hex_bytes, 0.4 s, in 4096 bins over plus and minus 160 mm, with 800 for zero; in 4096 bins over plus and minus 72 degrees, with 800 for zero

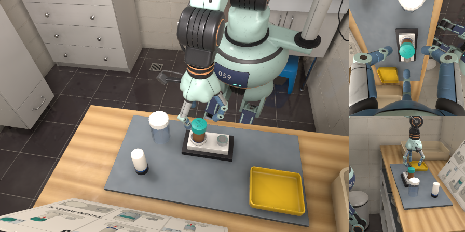R 38 511 437, 0 100 0, 68 0 74, 70, tips 0 -43 147, 37 21 147, -38 21 146. Base. Camera 670, -4 76 65, 100 5 0

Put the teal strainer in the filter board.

7FB8099BA800800800805800800800800800800800800800800800800
